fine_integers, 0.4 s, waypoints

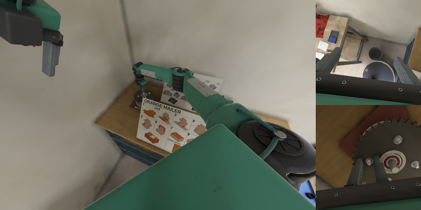R 797 -269 110, 0 -1 -100, -99 -12 0, 23. L 379 100 619, 10 59 -80, 64 -66 -40, 110. Base. Head -30 49. Camera 124 -40 715, 57 -33 -75, -50 -87 0
79697,-26905,11013,23498,-20761,153,2280,37905,9970,61853,-24131,-8379,-4017,11000,0,0,0,-5204,8506

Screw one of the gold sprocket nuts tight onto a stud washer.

79457,-27052,12515,23503,-20767,132,2280,37878,9981,61863,-24129,-8378,-4020,11000,3,-4,-2,-5183,8510
